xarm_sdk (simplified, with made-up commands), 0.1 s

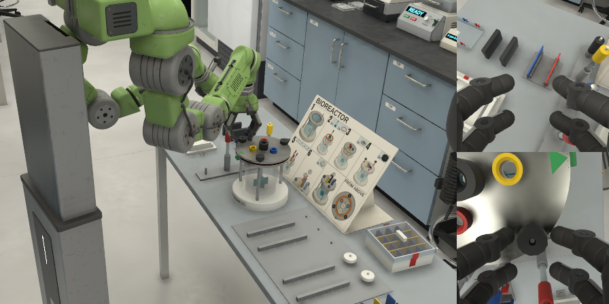R 504 61 192, 0 0 -100, -94 34 0, 31, tips 18 -23 147, 18 23 147, -18 23 147, -18 -23 147. L 535 225 247, 64 17 -75, 25 -97 0, 32, tips 18 24 147, 18 -24 147, -18 -25 147, -18 24 147. Base. Camera -481 -1223 1033, 51 71 -49, 82 -57 3
right.set_servo_cartesian([503.5, 61.0, 192.1, -179.9, 0.1, -110.0])
right.set_gripper_position(206)
right.move_thumb(18.2, -23.2, 146.9)
right.move_index(18.4, 23.3, 146.6)
right.move_middle(-18.4, 22.9, 146.6)
right.move_ring(-18.4, -23.0, 146.6)
left.set_servo_cartesian([534.9, 225.5, 246.6, -179.7, -41.2, 14.4])
left.set_gripper_position(217)
left.move_thumb(18.4, 24.2, 146.8)
left.move_index(18.4, -24.0, 146.6)
left.move_middle(-18.4, -24.6, 146.6)
left.move_ring(-18.4, 24.2, 146.7)
base.move(0.0, 0.0, 0.0)

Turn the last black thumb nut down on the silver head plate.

right.set_servo_cartesian([498.2, 61.4, 191.3, -179.9, 0.0, -81.5])
right.set_gripper_position(205)
right.move_thumb(18.2, -22.8, 146.9)
right.move_index(18.4, 23.1, 146.6)
right.move_middle(-18.4, 23.2, 146.7)
right.move_ring(-18.4, -23.3, 146.7)
left.set_servo_cartesian([534.9, 225.3, 246.6, -179.7, -41.2, 14.3])
left.set_gripper_position(218)
left.move_index(18.4, -24.2, 147.3)
left.move_middle(-18.4, -24.5, 146.6)
left.move_ring(-18.4, 24.1, 146.8)
base.move(-0.1, 0.1, 0.0)
